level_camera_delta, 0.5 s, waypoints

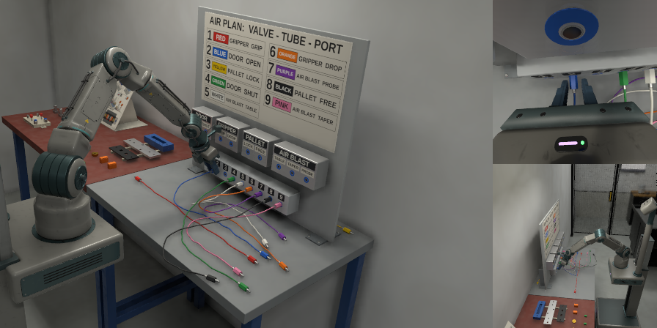R -67 743 1639, 36 87 34, 68 1 -73, 26. Base. Camera 1686, 3 40 92, 100 -8 0

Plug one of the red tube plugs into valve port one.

R500500501 B500500500
